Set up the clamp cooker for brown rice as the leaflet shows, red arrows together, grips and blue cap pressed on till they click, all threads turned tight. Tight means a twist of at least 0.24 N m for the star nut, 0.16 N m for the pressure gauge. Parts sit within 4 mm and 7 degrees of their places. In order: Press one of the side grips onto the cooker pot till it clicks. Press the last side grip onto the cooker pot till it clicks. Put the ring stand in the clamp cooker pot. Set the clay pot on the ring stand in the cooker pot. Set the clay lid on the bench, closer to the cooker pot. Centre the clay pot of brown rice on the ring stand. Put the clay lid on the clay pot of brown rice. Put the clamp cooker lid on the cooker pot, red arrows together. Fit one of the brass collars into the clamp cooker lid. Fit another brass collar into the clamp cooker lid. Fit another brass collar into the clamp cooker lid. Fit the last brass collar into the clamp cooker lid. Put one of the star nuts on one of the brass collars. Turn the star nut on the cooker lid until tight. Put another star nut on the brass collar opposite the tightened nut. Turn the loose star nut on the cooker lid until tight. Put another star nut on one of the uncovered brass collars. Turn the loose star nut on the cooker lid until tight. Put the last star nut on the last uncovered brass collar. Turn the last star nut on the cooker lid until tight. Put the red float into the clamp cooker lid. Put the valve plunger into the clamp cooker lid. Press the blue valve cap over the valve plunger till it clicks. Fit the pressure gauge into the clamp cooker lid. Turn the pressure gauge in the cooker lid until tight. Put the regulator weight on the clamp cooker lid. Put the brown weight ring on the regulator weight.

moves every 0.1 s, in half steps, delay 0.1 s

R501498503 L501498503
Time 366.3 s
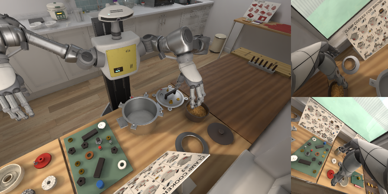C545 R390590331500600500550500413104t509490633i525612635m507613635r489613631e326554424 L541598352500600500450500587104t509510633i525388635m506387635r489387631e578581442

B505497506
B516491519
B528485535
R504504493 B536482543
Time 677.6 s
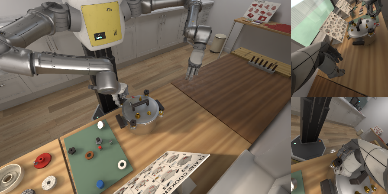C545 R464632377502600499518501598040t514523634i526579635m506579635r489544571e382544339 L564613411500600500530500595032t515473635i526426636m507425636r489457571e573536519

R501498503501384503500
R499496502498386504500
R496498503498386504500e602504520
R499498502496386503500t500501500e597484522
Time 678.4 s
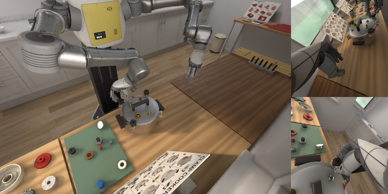C545 R465632378501600501401501510029t515528634i526573636m506573635r489544571e419546345 L564614412500600500530500595032t515473635i526426636m507425636r489457571e573535519

R496500498499530502500t501513496i499496498m500497498r500500498
R496500500499582502500t502522492i498491496m500494496r500500497e473502490
R496500500500610500500t501519494i499492497m500494497r500500497
R494498499500618500500t501521494i499491498r500500497
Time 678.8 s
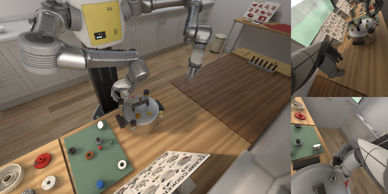C545 R465632378500600499415500552025t515530633i526573634m506570633r489544568e414546344 L564614411500600500530500595032t515473635i526426636m507425636r489457571e573535519

R491498500500618500500t502523493i498489497m500494498r500500497e418504479
R491498500501618498500t502525492r500500497e408494481
R493498501501618498500t502525492r500500497e400492483
R492498502503618499500t502525491r500501497
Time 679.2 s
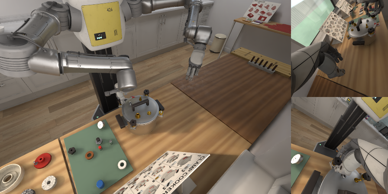C545 R466632377500600498481502598025t515529634i525572634m506569633r489544565e396545340 L564614411500600500530500595032t515473635i526426636m507425636r489457571e573536519

R492498502503618499500t502525491r500501497e398482496
R490498502501616498500t502525491
R491498504501602498500t501525492i499489497r500501498e436454505
R493498505502584496500t501523492e460456506
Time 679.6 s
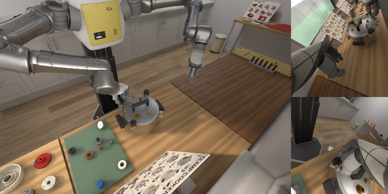C545 R465632376499600499558502582025t515530633i525573635m506570633r489545562e379539340 L564614411500600500530500595032t515473635i526426636m507425636r489457571e573535519

R494498508502572496500t501523492r500501499e450500505
R493496510502560496500t500513497i499493499m500496499e438548506
R494496508502540496500t500501500i500499500m500499500r500500501e450554505
R496496507501520498500t500499500i500501500m500501500r500499501
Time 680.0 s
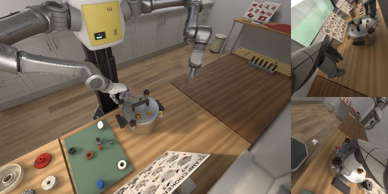C545 R465632376500600500586500551027t515529634i525574635m506571634r489546561e368543341 L564613411500600500530500595032t515473635i526426636m507425636r489457571e573535519

hold
Rt500500499i500501499m500501499
Rt500500499
Rt500497500i500504500m500504500
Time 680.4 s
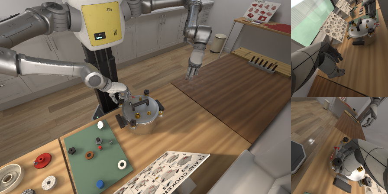C545 R465632377500600500587500549031t515527633i525575634m506573633r489545562e367544341 L564613411500600500530500595032t515473635i526426636m507425636r489457571e573536519

R496500503500488500500i500503500m500504500
R496500503500460500500i500501500
R500500500498440499500t500498500i500500501m500501500r500499503e565450494
R503498499497426501500t500498500i500501501m500501501r500499506e556494493
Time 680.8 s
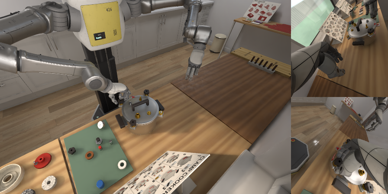C545 R464632377500600499574500568036t514524633i525577634m506576633r489545562e374537340 L564613411500600500530500595032t515473635i526426636m507425636r489457571e573535519

R500498504501410503500m500502502r500499506
R497496505504400502500r500500506
R498494504502396501500t500499501i500501500r500500504
R498496504499396502500e594524502
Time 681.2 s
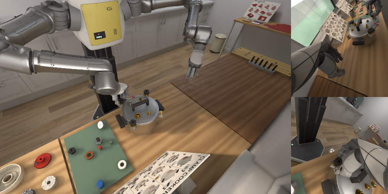C545 R465632377501600500515500599039t514523634i525578635m506579635r489544570e386544339 L564614411500600500530500595032t515473635i526426636m507425636r489457571e573535519

R501498503499396502500
R501498503500396504500r500500501e603510512
R499498502498396504500
R497498501498396504500
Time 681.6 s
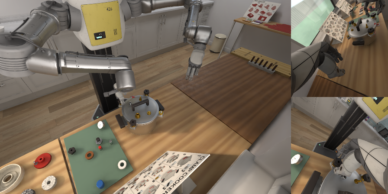C545 R465632377501600500444500583040t514522634i525579635m506579635r489544571e405546341 L564614411500600500530500595032t515473635i526426636m507425636r489457571e573535519

R497498501497398501500e582492521
R497498501497398501500t501504500i500497500m501497500e579482522
R497498501497396501500t501508500i500494500m501493500
R499498502497418501500i500491500m500490500
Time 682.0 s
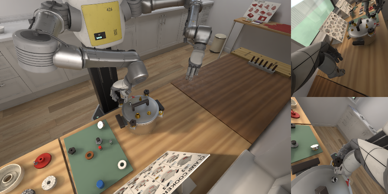C545 R465632377501600501403501524034t514525634i525576635m507576635r489544571e419544345 L564613411500600500530500595032t515473635i526426636m507425636r489457571e573535519

R497500501497458501500t501505500i500495500m500495500
Rt500501500i500500499m500499500
Rt501514496i499495498m500496497r500500498
Rt502524492i499490497m499491496r500500497
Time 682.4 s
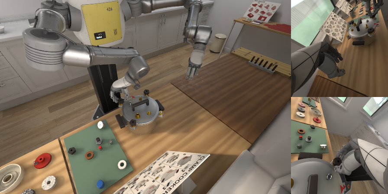C545 R465632377500600500400500506028t515528635i526573635m507571635r489544571e421544346 L564613411500600500530500595032t515473635i526426636m507425636r489457571e573535519

R497498501t502525492i499489498m499490496r500500497
Rt502527491i498488497m500489496r500500497
Rt503529490i498486496m500487495r500500497
R496498500500520500500t503529490r500500497e499500497
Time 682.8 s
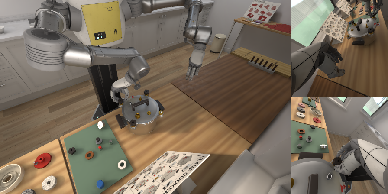C545 R465632378500600500400500506025t515530634i526572635m507570635r489544567e421544346 L564614411500600500530500595032t515473635i526426636m507425636r489457571e573535519

R496498500500558500500t503531488i498485495m499486494r500500497
R496498500500586500500t503533487r500501497e465504486
R496498500501596498500t503533487r500501497
R495498502501598498500t503533488r500501497e441504480
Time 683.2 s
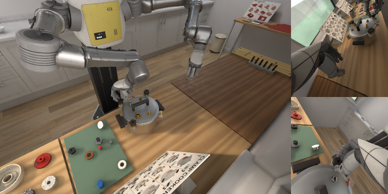C545 R465632377500600499412500547024t515530634i526571635m506570635r489544564e417544345 L564614411500600500530500595032t515473635i526426636m507425636r489457571e573535519

R495498502501600498500t503532488
R495498502503600499500t503533488r500501498e425500483
R495498502503598499500t503533487
R495498502501598498500t503533487r499502499e418494488
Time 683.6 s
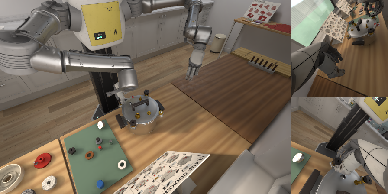C545 R465632377500600499471501596024t515529634i526571635m506569634r489546561e400544340 L564613411500600500530500595032t515473635i526426636m507425636r489457571e573535519

R495498502501600498500t503533487
R494498503501600498500t503533487e420480496
R494498503501598498500t502533487 Le502510492
R495498504501578498500t502533487
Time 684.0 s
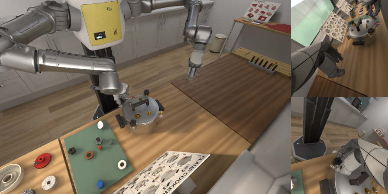C545 R465632377499600499540502592024t515530634i526571635m506570634r488547560e384539340 L564613411500600500530500595032t515473635i526426636m507425636r489457571e573535519

R495496504502542496500t502532488
Rt502532488
Rt502533487
Rt502532487
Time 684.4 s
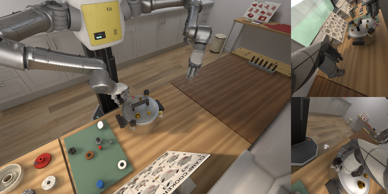C545 R465632377500600500556500583024t515530634i526571635m506570634r488547560e380537340 L564614411500600500530500595032t515473635i526426636m507425636r489457571e573536519

R497498505500512500500t502532488e502488501
R496498503500536500500t502532488e503466504
R496498503500552500500t502533487
R495498504500558500500t502532488e461510502
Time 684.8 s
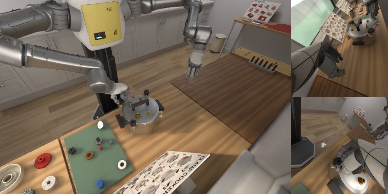C545 R465632377499600499571501570024t515530634i526571635m506570635r488547560e379531341 L564613411500600500530500595032t515473635i526426636m507425636r489457571e573536519

R495498504501548498500t502532488
Rt501532487
R498498504t501532487
Rt501532488
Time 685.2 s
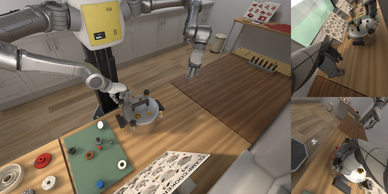C545 R465632377500600500584500554024t515530634i526571634m506571635r488547560e372537341 L564613411500600500530500595032t515473635i526426636m507425636r489457571e573536519

Rt501532488
R498498504500520500500t501532487m500486494
R497498505500550500500t501532487
R496498503501568498500t501532487
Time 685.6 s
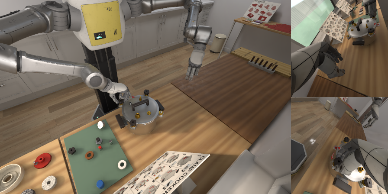C545 R465632377499600500591501541025t515529634i526570634m506571635r488547560e367544341 L564614411500600500530500595032t515473635i526426636m507425636r489457571e573536519

R497498501499550497500t501533487i497487496
Rt501532488
Rt501532488m500484494
Rt501532488
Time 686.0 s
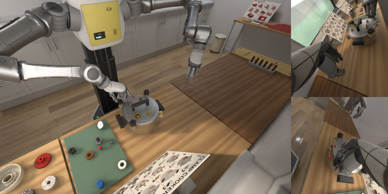C545 R465632377499600500598501522025t515530634i526571635m507572635r488547560e362553343 L564613411500600500530500595032t515473635i526426636m507425636r489457571e573536519

R499498502501508498500t501532488
R499498502500524500500t501532488
R499496502500538500500t501532488
R500496500498530499500t501532488
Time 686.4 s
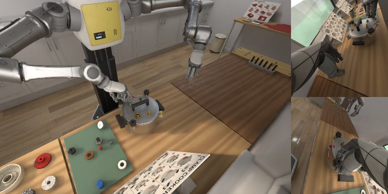C545 R465632378499600500600501508025t515530634i526570635m508573635r488547560e360558344 L564613411500600500530500595032t515473635i526426636m507425636r489457571e573536519

R499498497t501532488
Rt501532488m498483493
Rt501532488
Rt500523493i498491498m499488496
Rt500507498i499498499m500496499
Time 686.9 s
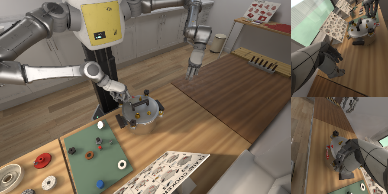C545 R465632378500600500600500503025t515530634i526570635m508573635r488547560e360560344 L564613411500600500530500595032t515473635i526426636m507425636r489457571e573536519

Rt500499500i500501500m501500500
Rm500501500
Ri500501500m500501500
Rt500500499i500501500m500501500
Rt500498500i500503500m500503500
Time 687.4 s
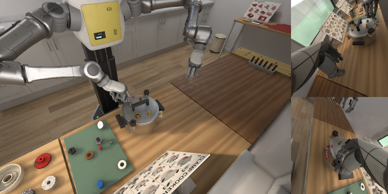C545 R465632377500600499600500503030t515527634i526572635m508574636r488547560e360560344 L564613411500600500530500595032t515473635i526426636m507425636r489457571e573536519

Rt499494500i500507500m500506500r500498504
Rt499494500i500508500m499505499r501497507
Rt499497500i500505500m499502499r501497507
Ri500500501m499500500r500499506
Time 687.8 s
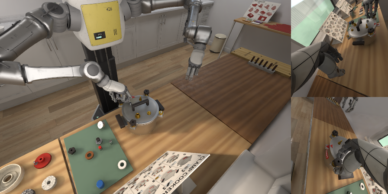C545 R465632377500600499600500503042t514521634i526580635m508580635r489544566e360560344 L564613411500600500530500595032t515473635i526426636m507425636r489457571e573536519

Rr500499504
Ri500499500r500500503
hold
Rr500500501
R499494502
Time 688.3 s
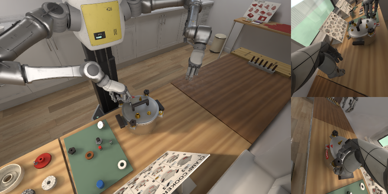C545 R465632377500600499600500503041t514522634i526579635m507579636r489544571e360560344 L564613411500600500530500595032t515473635i526426636m507425636r489457571e573536519

R499480502
R497458501
R497432501
R498420504
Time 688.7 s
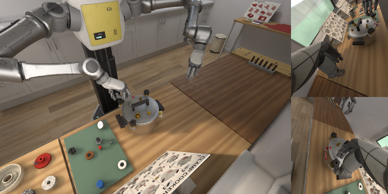C545 R465624377500600499600500503041t514522634i526579635m507579636r489543571e359554343 L564613411500600500530500595032t515473635i526426636m507425636r489457571e573536519

R498428504e503432495
R500444504e521392495
R502452501e536356501
R500452500e539352512
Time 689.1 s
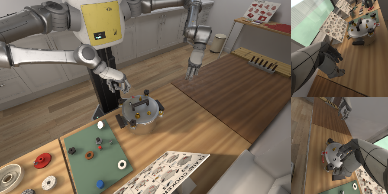C545 R465612378500600499600500503041t514522634i526579635m507579636r489543571e362533343 L564613411500600500530500595032t515473635i526426636m507425636r489457571e573536519

R497444501502500501500e530354525
R496430503e531348539
R496428503e526362545
R497438501e519394542
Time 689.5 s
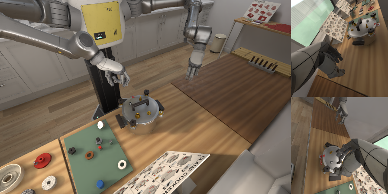C545 R465599378500600500600500502041t514522634i526579635m507579636r489543571e367504350 L564613411500600500530500595032t515473635i526426636m507425636r489457571e573536519

R497458501e513432532
R498480499e511466517
Re509488505
hold
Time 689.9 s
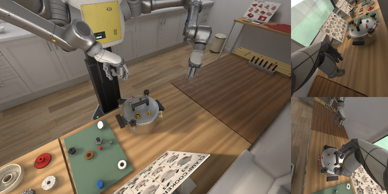C545 R465593378500600500600500502041t514522634i526579635m507579636r489543571e368496354 L564614411500600500530500595032t515473635i526426636m507425636r489457571e573536519

hold
hold
R498498504
hold
L496498503
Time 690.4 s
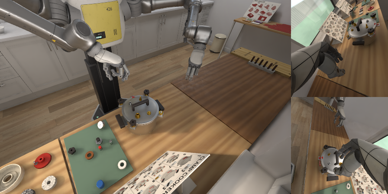C545 R465593378500600500600500503041t514522634i526579635m507579636r489543571e368495354 L564613411500600500530500595032t515473635i526426636m507425636r489457571e573536519

hold
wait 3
R500500500
R504500497499498497500
R509500496497498496500e505516491
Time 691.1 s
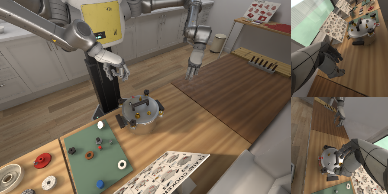C545 R465594377500600500600500503041t514522634i526579635m507579636r489543571e368495354 L564613412500600500530500595032t515473635i526426636m507425636r489457571e573536519

R514500491e505524487
R520500488495498497500e507530483
R524498485494498494500e503536481
R526498482494498494500e502544479
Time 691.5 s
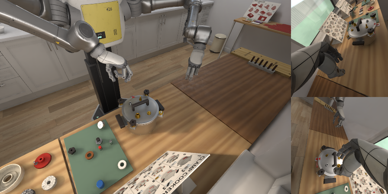C545 R470594375502600496600498504041t514522634i526579635m507579636r489543571e369501351 L564613412500600500530500595032t515473635i526426636m507425636r489457571e573536519

R526498477494498494500e499552477
R526498473494500494500e497558476
R523498469495500493500e493564478 L497498501
R521496464495502493500e491568479
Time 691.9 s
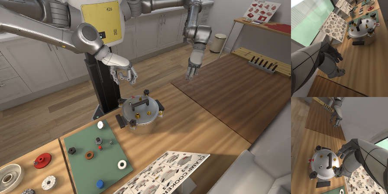C545 R475594370505600493600495505041t514522634i526579635m507579636r489543571e369509348 L564613412500600500530500595032t515473635i526426636m507425636r489457571e573536519

R516496457494502494500e485574481
R509496453495504497500e482578483
R500498448496504498500e477582488
R492498443498506499500e472582492
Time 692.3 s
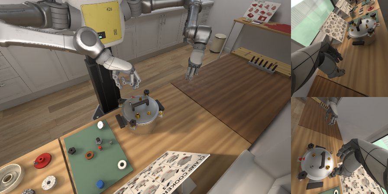C545 R478593359508599490600493503041t514522634i526579635m507579636r489543571e364528344 L564613411500600500530500595032t515473635i526426636m507425636r489457571e573536519

R480498440498506499500e465582497
R467498435499506502500e462580503
R455500435501506503500e458578507 L497498501
R444502434503504504500e454574514
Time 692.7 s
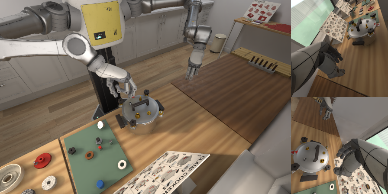C545 R472593346506599490600494499041t514522634i526579635m507579636r489543571e355544344 L564613411500600500530500595032t515473635i526426636m507425636r489457571e573536519

R433504435502504505500e454572519
R422504438503504506500e449566523
R413504442504504505500e447558528
R406504448504502505500e447554531
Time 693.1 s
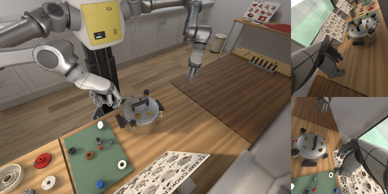C545 R457595332503600493600496497041t514522634i526579635m507579636r489543571e343557350 L564614411500600500530500595032t515473635i526426636m507425636r489457571e573536519

R402502455506500506500e452544531
R403502462506498506500e454540532
R403500469504498505500e458534532
R405498474504498505500e460532533
